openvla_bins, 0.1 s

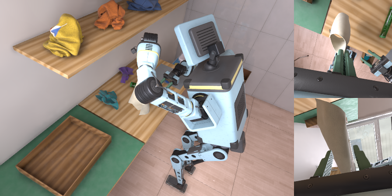R 110 -80 1401, -65 63 -41, 75 51 -41, 48. L -2 -148 1175, -9 71 69, 34 -63 70, 2. Base. Camera 1149, 10 -71 -69

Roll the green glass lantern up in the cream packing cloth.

128 129 125 128 128 130 107 127 128 128 128 117 119 0 128 128 128
